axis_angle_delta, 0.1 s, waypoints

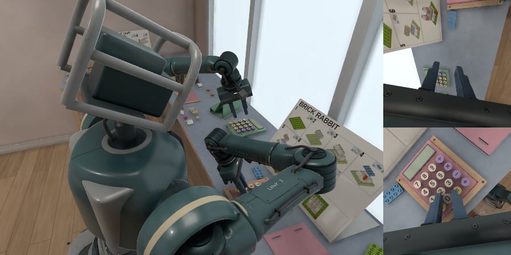R 379 -9 72, 31 -35 -88, -77 -64 -1, 19. L 494 156 254, 33 -5 -94, -81 50 -31, 31. Base. Camera -74 -426 715, 44 71 -55, 84 -54 -3

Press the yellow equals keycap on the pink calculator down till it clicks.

right position: -0.1 0.4 -1.2; rotation: 0.80 0.60 -0.01 0.4; gripper: 1.3
left position: 0.0 -0.1 0.0; rotation: -0.09 -0.91 0.41 0.3
base: 0.0 0.0 0.0
